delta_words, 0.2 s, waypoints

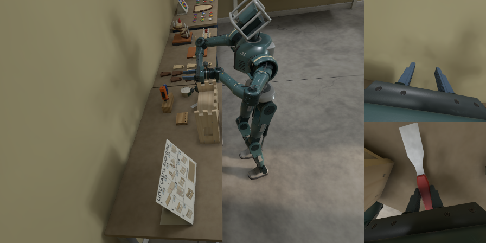R -57 1333 1652, 0 100 0, -64 0 77, 24. L -134 864 1333, -99 -6 9, 9 0 100, 50. Base. Camera 1386, -12 68 72, 99 17 0

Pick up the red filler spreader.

R down 25 cw 1 close 24 L right 1 near 1 B500500500
